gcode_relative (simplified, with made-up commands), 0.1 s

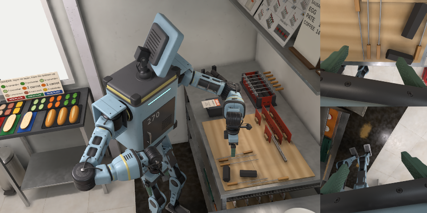R 299 -269 134, 0 0 -100, 0 -100 0, 110. L 448 162 130, -1 1 -100, 59 -81 -2, 100. Base. Camera 1040 -855 1337, -59 54 -61, 73 67 -12

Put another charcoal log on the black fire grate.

T2 G91 G1 X7.4 Y-25.9 Z-3.8 A0.0 B-0.1 C-0.8 S100.4
